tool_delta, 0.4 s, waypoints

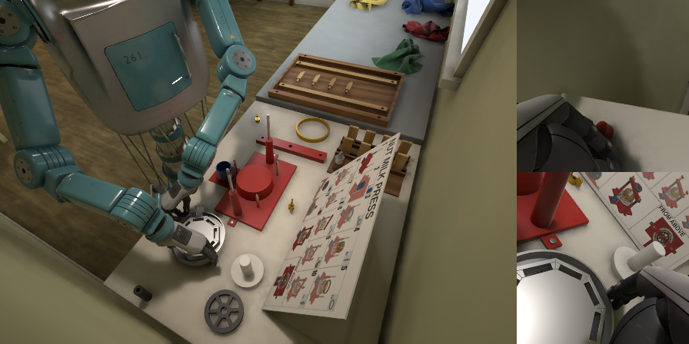R -215 668 280, -21 98 4, 95 21 -25, 96, tips 15 -12 123, 21 109 123, 4 106 125. L -264 685 403, 4 100 -5, 83 -1 55, 0, tips 15 -42 124, 21 -51 126, 5 -51 124. Base. Camera 1482, -5 78 63, 100 6 0

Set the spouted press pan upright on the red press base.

R504495500501500498493t500500500i504482505m500500500 L494503497500499499500t501497499i500504499m500501500 B500500500
